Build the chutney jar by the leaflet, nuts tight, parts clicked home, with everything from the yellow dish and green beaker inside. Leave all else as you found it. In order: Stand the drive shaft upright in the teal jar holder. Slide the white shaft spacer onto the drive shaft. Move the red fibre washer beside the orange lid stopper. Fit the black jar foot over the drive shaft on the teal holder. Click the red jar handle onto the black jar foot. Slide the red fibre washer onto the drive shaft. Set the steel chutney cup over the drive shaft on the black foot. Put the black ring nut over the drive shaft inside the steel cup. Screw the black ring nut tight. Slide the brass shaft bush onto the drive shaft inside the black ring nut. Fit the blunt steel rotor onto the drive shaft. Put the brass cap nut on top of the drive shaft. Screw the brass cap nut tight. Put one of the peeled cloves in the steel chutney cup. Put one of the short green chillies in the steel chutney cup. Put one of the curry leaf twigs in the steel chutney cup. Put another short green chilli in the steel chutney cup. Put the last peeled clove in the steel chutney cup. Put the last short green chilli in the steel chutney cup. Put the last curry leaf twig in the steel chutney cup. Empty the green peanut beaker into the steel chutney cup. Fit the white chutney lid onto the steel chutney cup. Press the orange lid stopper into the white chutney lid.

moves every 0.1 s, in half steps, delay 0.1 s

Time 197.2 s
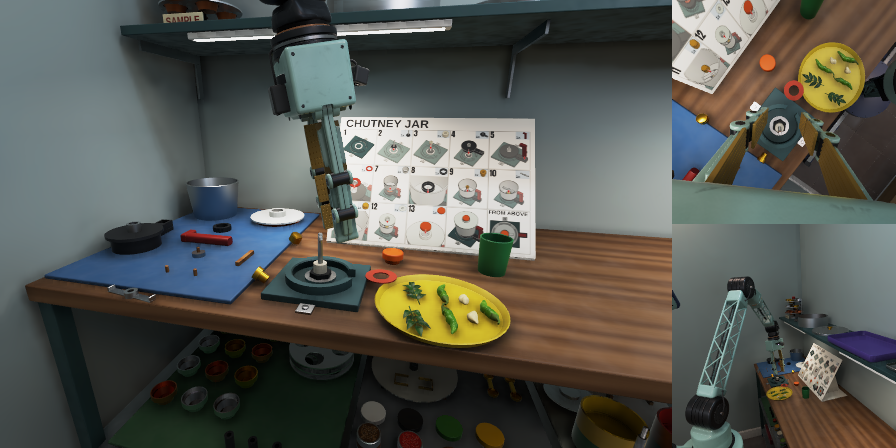C518 R502539375519598501525496403064e543381303

R522514501498534490500
R524514501500532489500
R525514503500532489500
R522514501502532488500
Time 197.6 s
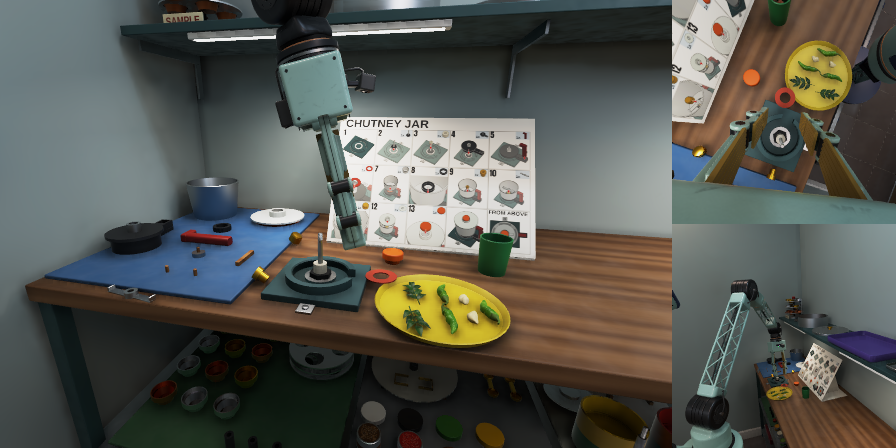C518 R507542375526596494499494400064e542384308

R522514501501532487500
R522512500501532487500
R523512503502532488500
R522514501503532488500
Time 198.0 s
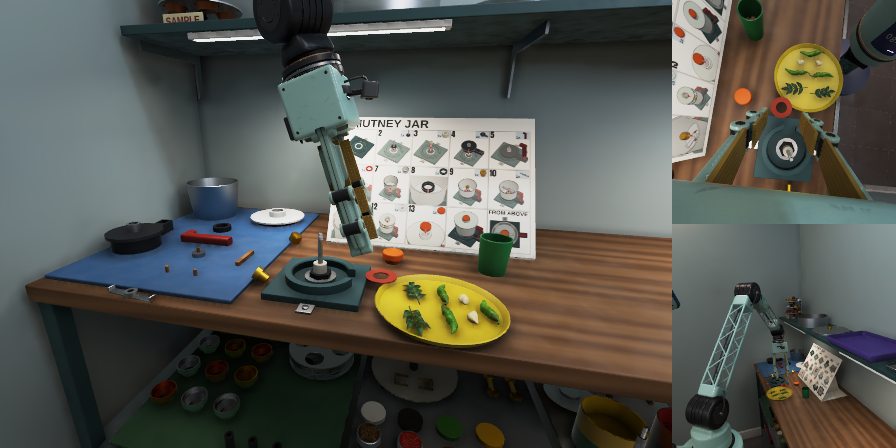C518 R512545376532594488474496404064e540389313

R520514502502530488500
R518512501502524488500
R517516499501516491500
R513520495500510496500
